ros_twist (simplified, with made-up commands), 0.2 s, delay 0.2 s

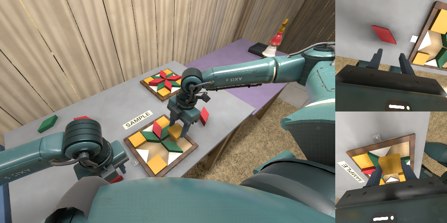R 375 -214 82, -4 19 -98, -97 -22 0, 53. L 303 42 95, 1 0 -100, 23 -97 0, 47. Base. Head -26 48. Camera 100 -35 544, 60 -30 -74, -44 -90 0

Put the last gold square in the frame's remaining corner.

right_twist: {linear: {x: -0.037, y: -0.018, z: -0.045}, angular: {x: 0.00, y: 0.00, z: 0.00}}
right_gripper: {position: 0.043}
left_twist: {linear: {x: 0.000, y: 0.000, z: 0.000}, angular: {x: 0.00, y: 0.00, z: 0.00}}
left_gripper: {position: 0.047}
cmd_vel: {linear: {x: 0.000, y: 0.000}, angular: {z: 0.00}}
head: {pan: 0.00, tilt: 0.00}
